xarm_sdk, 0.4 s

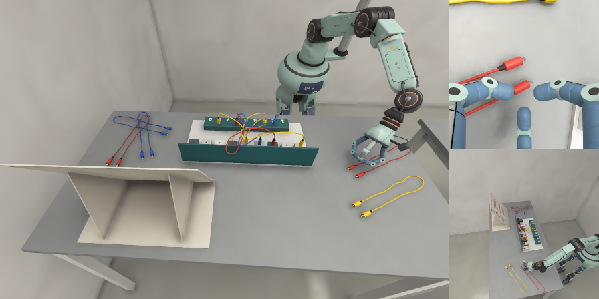R 714 -93 43, 34 -50 -80, -49 -82 31, 26, tips 0 -22 133, 18 11 132, -18 11 132. Base. Camera 1170 -647 688, -67 5 -74, 10 99 -2
arm.set_servo_cartesian([713.6, -92.9, 43.3, 159.0, -31.1, -19.5])
arm.set_gripper_position(157)
arm.move_thumb(0.0, -21.6, 132.8)
arm.move_index(18.0, 10.8, 132.3)
arm.move_middle(-18.0, 10.6, 132.2)
base.move(0.0, 0.0, 0.0)

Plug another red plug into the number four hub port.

arm.set_servo_cartesian([722.2, -109.6, 15.0, 159.7, -31.3, -12.1])
arm.set_gripper_position(159)
arm.move_thumb(0.0, -21.6, 132.2)
arm.move_index(18.2, 11.0, 132.5)
arm.move_middle(-18.2, 11.1, 132.3)
